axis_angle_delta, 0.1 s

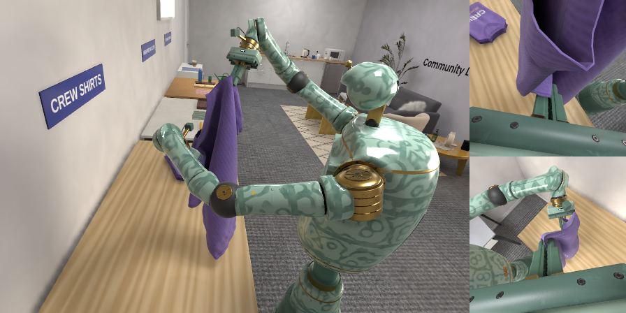R 477 -29 1576, 10 61 -79, 98 -18 -2, 3. L 549 73 1278, -14 -68 -72, -97 23 -3, 3. Base. Camera 124 848 1781, 30 -83 -46, -92 -39 9

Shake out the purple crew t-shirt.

right position: -0.8 0.1 0.0; rotation: -0.61 0.14 -0.78 3.2; gripper: 0.0
left position: -0.9 2.0 1.3; rotation: 0.91 -0.20 -0.36 7.0; gripper: 0.1
base: 0.0 0.0 0.0
